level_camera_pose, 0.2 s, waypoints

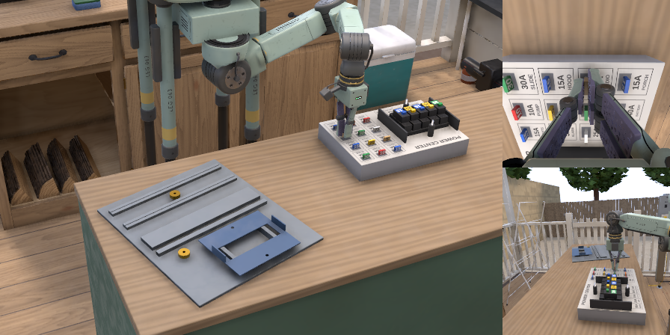R 273 1065 1741, 0 100 0, -41 1 91, 4. Base. Camera 2005, 1 56 83, 100 -2 0
R568766685500600500459501591004 B500500500

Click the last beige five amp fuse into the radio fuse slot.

R568770685500600500459500591000
